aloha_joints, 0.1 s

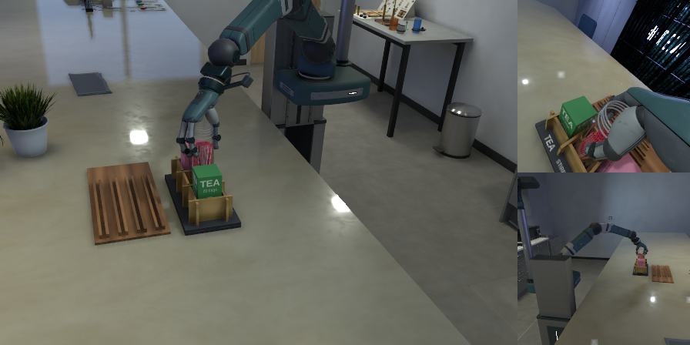R joints 51 47 63 31 22, 553 -560 1159, 22 9 -97, 37 -93 -1, 51, tips 15 13 124, 24 77 125, 6 82 125. Torso joints 763. Base. Camera 1631 -880 1712, -80 35 -48, 37 93 5
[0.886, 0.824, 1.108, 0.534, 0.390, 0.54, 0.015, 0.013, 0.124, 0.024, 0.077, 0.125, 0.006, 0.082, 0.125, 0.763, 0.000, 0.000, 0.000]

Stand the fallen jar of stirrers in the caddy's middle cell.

[0.885, 0.825, 1.113, 0.528, 0.390, 0.38, 0.015, 0.031, 0.121, 0.023, 0.071, 0.124, 0.006, 0.069, 0.123, 0.763, 0.000, 0.000, 0.000]
